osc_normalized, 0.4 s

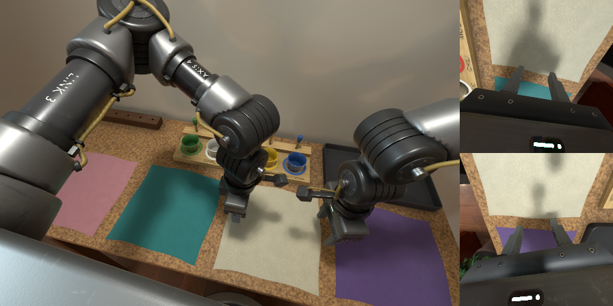R 369 -145 931, 0 0 -100, 96 28 0, 55. L 369 66 918, 0 0 -100, -100 -5 0, 50. Base. Head 16 51. Camera 123 20 1446, 61 17 -78, 27 -96 0

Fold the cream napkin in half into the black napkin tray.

[-0.013, 0.082, -0.150, -0.003, -0.004, -0.309, 0.09, -0.029, -0.001, -0.160, 0.000, 0.000, 0.000, 0.09, 0.000, 0.000, 0.000, 0.000, 0.000]
